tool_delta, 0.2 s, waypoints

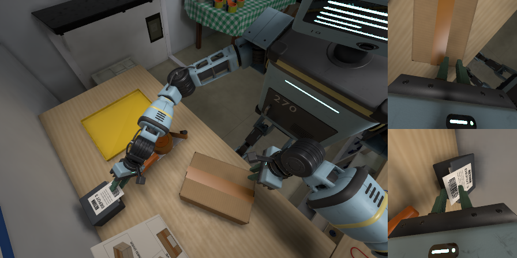R -296 696 158, -56 66 -50, -50 -75 -44, 29. L 202 576 174, -25 96 10, 38 0 93, 18. Base. Camera 782, 0 85 52, 100 0 0

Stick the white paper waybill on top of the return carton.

R499500499500500500474 L500500499500500500500 B500500500
